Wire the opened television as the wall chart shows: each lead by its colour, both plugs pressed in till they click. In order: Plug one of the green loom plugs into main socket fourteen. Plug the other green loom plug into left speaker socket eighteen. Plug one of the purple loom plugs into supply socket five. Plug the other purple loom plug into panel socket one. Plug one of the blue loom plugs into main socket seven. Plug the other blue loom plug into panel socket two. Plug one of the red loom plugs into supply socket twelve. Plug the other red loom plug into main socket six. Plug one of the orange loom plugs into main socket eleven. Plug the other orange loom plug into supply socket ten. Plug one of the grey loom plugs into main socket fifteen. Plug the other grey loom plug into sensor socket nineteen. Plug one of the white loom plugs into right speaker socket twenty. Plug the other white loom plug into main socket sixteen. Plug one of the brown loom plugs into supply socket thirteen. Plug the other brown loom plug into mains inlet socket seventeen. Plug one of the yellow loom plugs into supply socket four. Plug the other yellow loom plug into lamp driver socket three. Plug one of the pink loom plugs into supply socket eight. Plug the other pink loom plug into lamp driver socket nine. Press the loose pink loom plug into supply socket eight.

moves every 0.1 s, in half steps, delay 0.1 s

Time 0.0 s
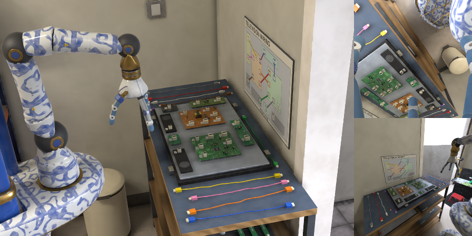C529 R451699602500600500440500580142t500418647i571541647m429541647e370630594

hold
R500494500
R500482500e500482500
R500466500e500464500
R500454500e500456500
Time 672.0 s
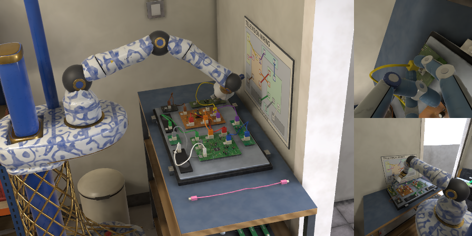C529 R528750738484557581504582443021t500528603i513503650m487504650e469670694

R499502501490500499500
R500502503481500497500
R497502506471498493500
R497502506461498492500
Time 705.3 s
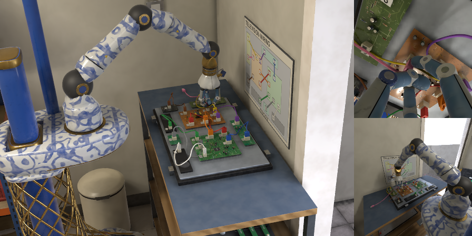C529 R514751718493600506525508404011t500518622i511499647m489498647e454644692

R500516500499488504500
R500516500
R499516501501498499500
R496516502501506493500
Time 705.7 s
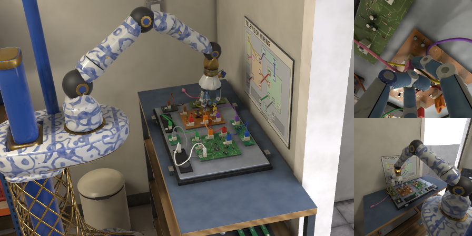C529 R514753718491599506530508405011t500518622i511500647m488499648e456645692

R494512500501512490500
R494514500
R499514501
R501516501497494506500
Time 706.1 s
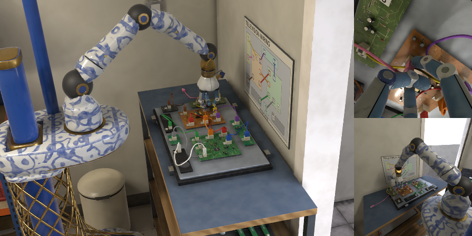C529 R514753718496600507526508404011t500518622i511500647m489499647e454643692

R501518501498490509500
R500518500499496504500
R499518501500502500500
R499518501500502497500
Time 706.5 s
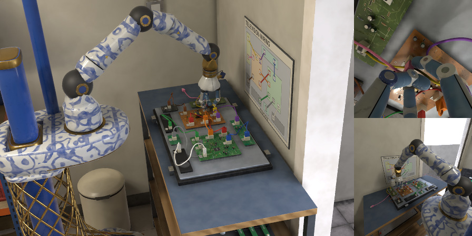C529 R514753718493600506529508405011t500518622i511500647m488498647e455645692

hold
R499514501
R499510501
Rt500499499
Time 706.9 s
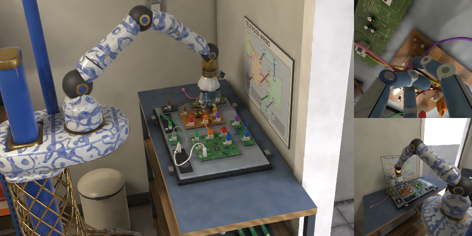C529 R514753718494600506529508405010t500518622i511501647m489498647e455644692

Rt500499498
Rt500500499
Ri487499495
Rt500507490i506504500m495504500
Rt500511485i508505499m492505499
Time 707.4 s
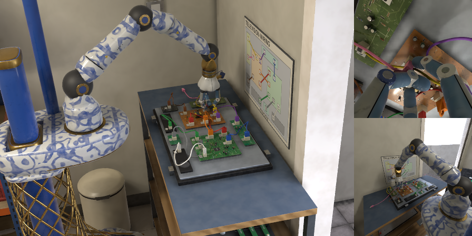C529 R514753718494600506529508405011t500518620i511501647m489499647e455644692

Rt500510486
Rt500505490i508504499m492504499
Ri507506501m491508501
Ri504506501m495508501
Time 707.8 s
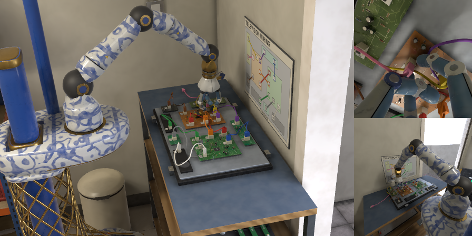C529 R514755718494600506529507405029t500528604i519506646m481503646e455645692

Rm498507501
Ri500503500
Rm501502500
hold
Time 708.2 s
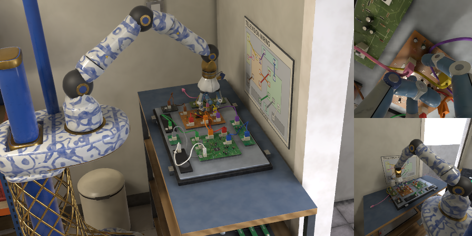C529 R514755718494600506529507404036t500528602i522511647m478511647e455645692

hold
Rt500489524
Rt500486525
hold
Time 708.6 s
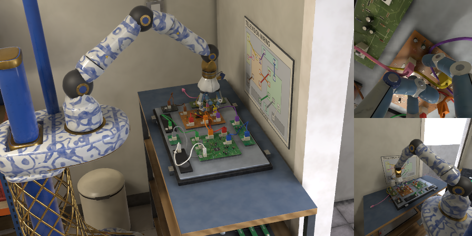C529 R514755718494600506529507404031t500521620i522512647m478512647e455645692

Rt500492509
Rt500492508
Rt500491509
Rt500490508
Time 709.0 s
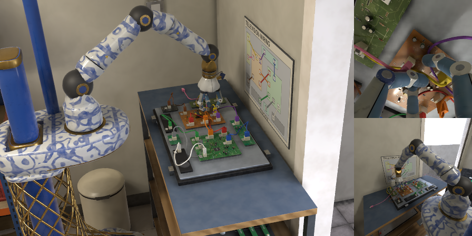C529 R514754717494600506529508404027t500515627i522512647m478512647e455644692

Rt500491502
Rt500488504
Rt500488504
Rt500492502
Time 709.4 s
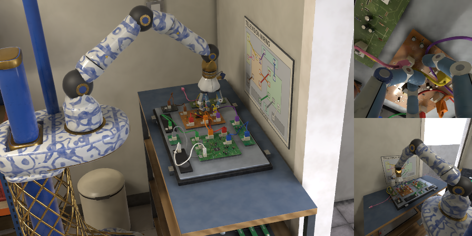C529 R514754717494600506528508404023t500509628i522512647m478512647e455644692

Rt500501497
Rt500511491
Rt500511493
Rt500508496
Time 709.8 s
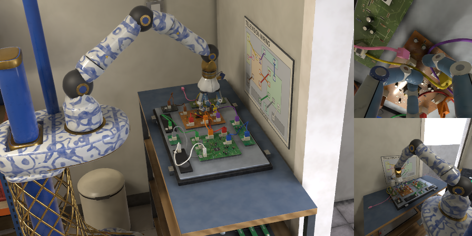C529 R514755718494600506529508404025t500512624i522512647m478512647e455645692

R500500497t500504500
hold
Rt500500502
Rt500500502
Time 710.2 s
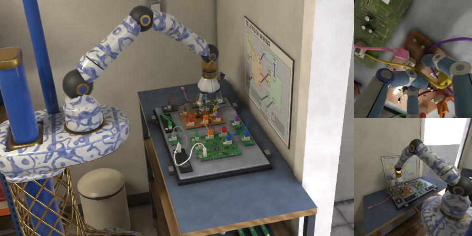C529 R514755717494600506529507404027t500515624i522512647m478512647e455645692

hold
Rt500500498
R500500500500502500500
R500502500500504503500
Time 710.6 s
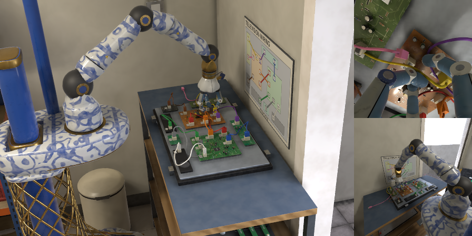C529 R514755717494600506528507404027t500515624i522512647m478512647e455645692

R500504500500504503500t500500499
hold
R500502500499498501500
R500504500500494503500
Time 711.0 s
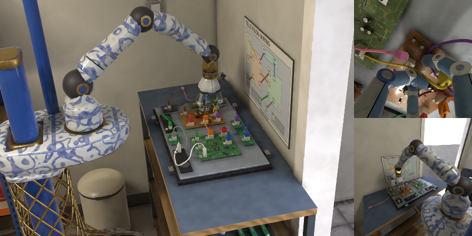C529 R514755717493600506527508404027t500515623i521511646m478512647e456645692

R500504500500494503500
R499504501500496500500t500500501
R499504501500500497500
R497504500501506496500
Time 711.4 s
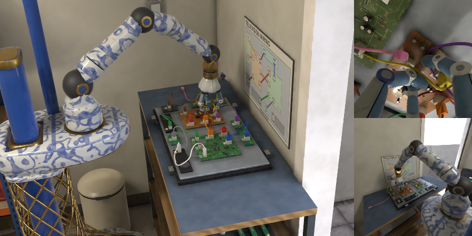C529 R514755717493600505530507405026t500515623i521512646m478512647e456646692

R497506500501506496500t500500501
Rt500500502
R499506501500498503500
R500506500500496506500i500501501
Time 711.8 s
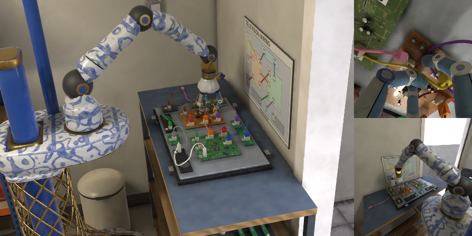C529 R514755717495600506527507404027t500515625i521512646m478512647e455644693

R500506500500496506500t500500498
R497508500500500503500
R497508500500502500500
Rt500500499
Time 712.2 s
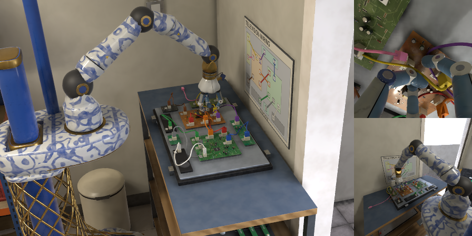C529 R514755717494600506528507404026t500515623i520512645m478512647e455645693

R497506500
R497504500
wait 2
Rt500508490
Rt500513484
Rt500511485
